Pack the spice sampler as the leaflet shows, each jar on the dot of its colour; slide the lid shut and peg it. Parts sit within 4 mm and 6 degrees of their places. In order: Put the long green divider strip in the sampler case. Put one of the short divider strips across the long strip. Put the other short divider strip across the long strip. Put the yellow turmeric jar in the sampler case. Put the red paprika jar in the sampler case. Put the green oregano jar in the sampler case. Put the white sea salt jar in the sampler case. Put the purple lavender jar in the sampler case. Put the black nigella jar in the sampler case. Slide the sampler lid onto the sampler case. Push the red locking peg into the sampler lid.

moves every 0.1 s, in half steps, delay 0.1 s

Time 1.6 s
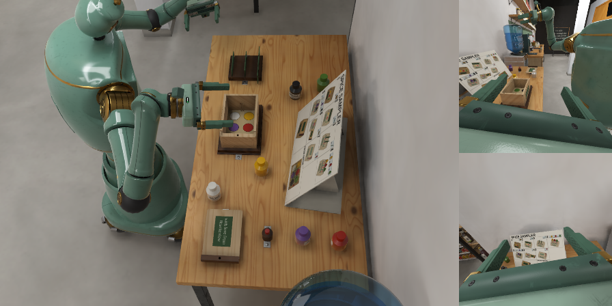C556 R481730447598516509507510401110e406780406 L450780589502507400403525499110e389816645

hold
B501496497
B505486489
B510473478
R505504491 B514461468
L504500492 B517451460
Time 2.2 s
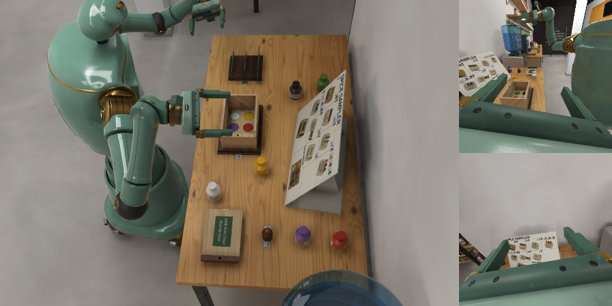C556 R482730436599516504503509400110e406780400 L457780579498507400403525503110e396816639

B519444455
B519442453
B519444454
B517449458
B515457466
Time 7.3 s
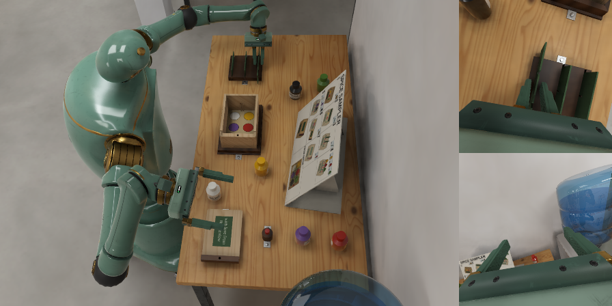C556 R479730373597516482481510402110e397780353 L502841595497593463400500507004e432792616

hold
hold
hold
L499470498
L500436497e504480505
L499410493500496500500
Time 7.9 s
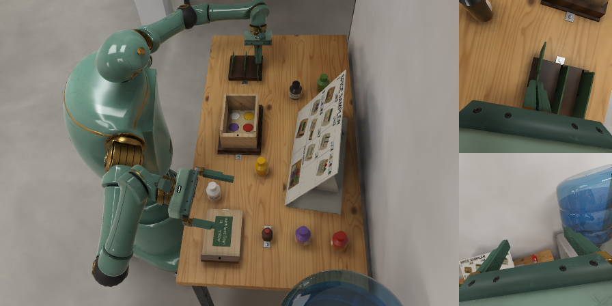C556 R480730373597516482481509402110e397780353 L502837595498593463400500507002e432791616

L496402483500494500500
L490406462500494500500
L482420440500492500500
L478446418498492501500
L475470402498492501500
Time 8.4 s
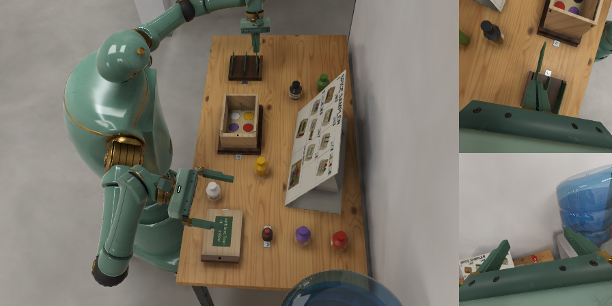C556 R479730373597516482481510402110e397780353 L500814585501593464400501501002e432783618

L474490395498494501500e513530484
L471500395498494501500e518536478
L471504395498492501500e523536474
L471504395500492500500e527534470
L473504393500492500500
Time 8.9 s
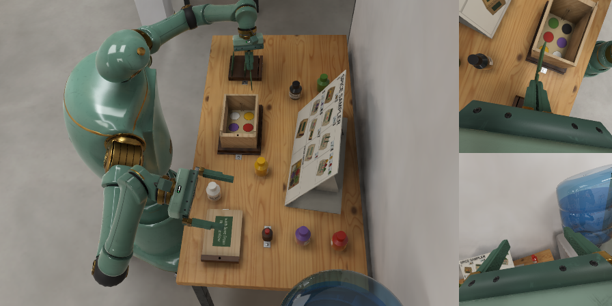C556 R479730373597516482481510402110e397780353 L493812558502593464400500494002e435790614

L473504393497492500500
L471504395497494500500
L473502396500494500500
L474502400500492500500e543524439
L477502408e538526439
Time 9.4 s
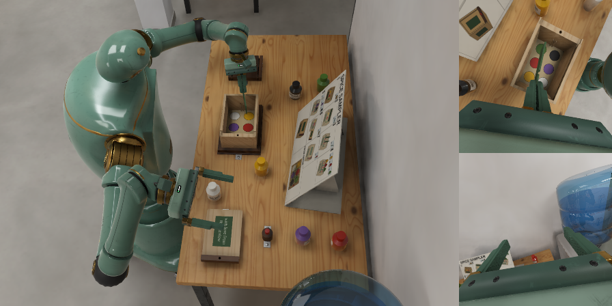C556 R479730373597516482481510402110e397780353 L486813530505593464401500487002e446797602

L481502428497496500500e528516452
L487500452499496498500e520502471
L491500476
hold
hold
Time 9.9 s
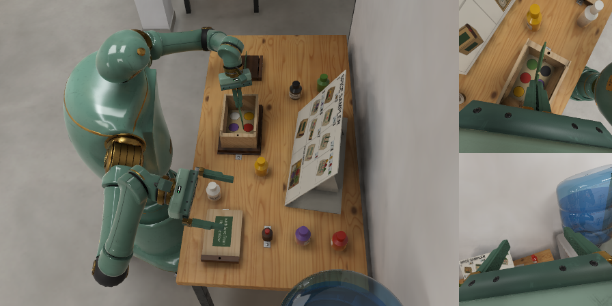C556 R479730373597516482481510402110e397780353 L483814516507593464401501484002e453800592

hold
L500508500
L500518500500500503500
L498532501
L498542501500502500500
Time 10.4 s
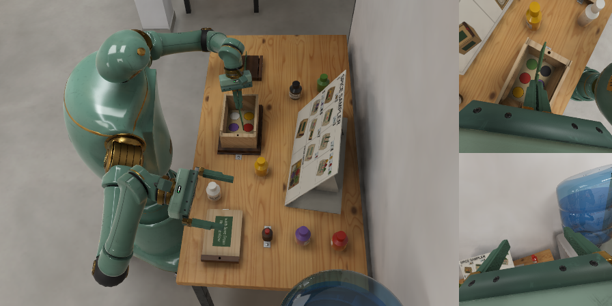C556 R479730373597516482481510402110e397780353 L483817516505593463401499484002e452801592

L497542500499514498500
L497536500499526498500
L498530501500532500500
L498526501500530500500
L499526498500518500500
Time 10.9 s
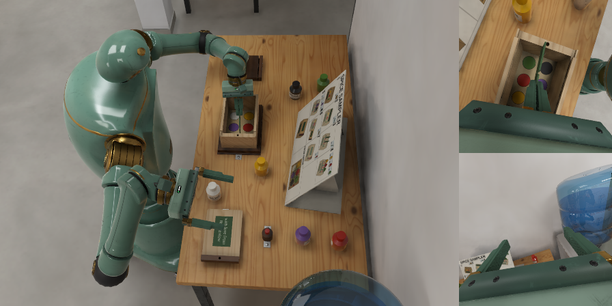C556 R479730373597516482481510402110e397780353 L482826516500593463400500499002e449805593

L499530498
L497534500
L498540501
L500542500e483526495
L500538500
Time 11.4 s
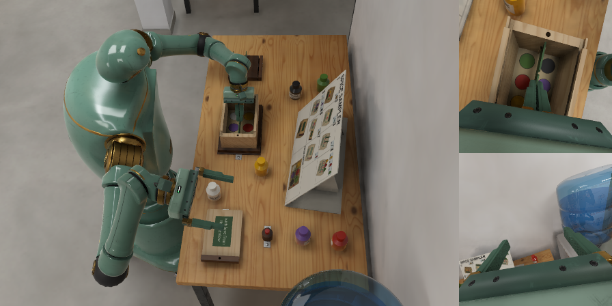C556 R479730373597516482481510402110e397780353 L482835516497593463400500508002e447808593

L500522500
hold
hold
hold
L498500501500500500512
hold
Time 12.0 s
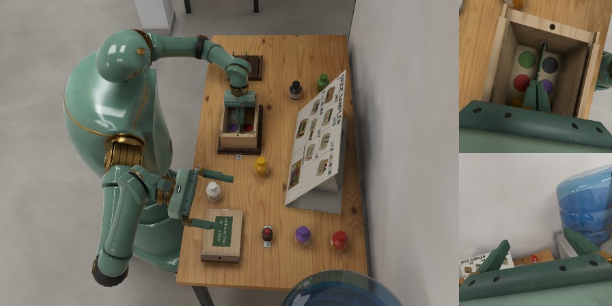C556 R479730373597516482481510402110e397780353 L482840516497593463400500507002e445811593

hold
hold
L500488500
L500466500
L500438500
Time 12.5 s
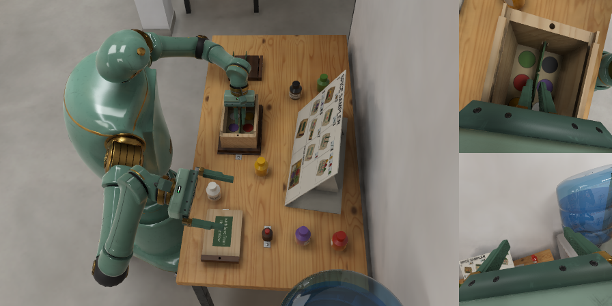C556 R479730373597516482481510402110e397780353 L482840516497593463400500507014e445811593

L499412498
L500406513500500500510
L503416542e510454522
L505442573e485464543
L508476596e459474561
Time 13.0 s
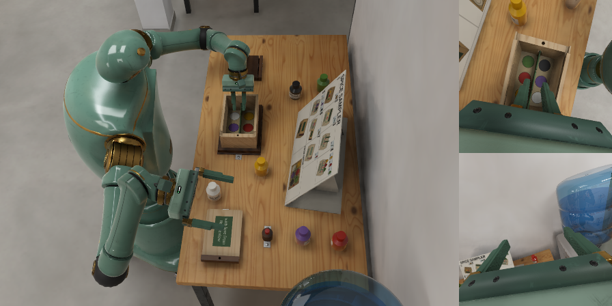C556 R479730372597516482481510402110e397780353 L483819519497593463400500507024e450800595

L508500609e444480568
L509508613e439480565
L509506613e440478559
L509506613e442474552
L509506613e444474545
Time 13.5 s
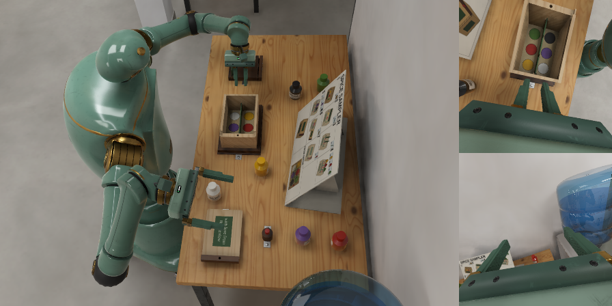C556 R479730373597516482481510402110e397780353 L485817547497593462400500507024e436794612

L509506613
L506508613
L508508612
L509506613
L509508613
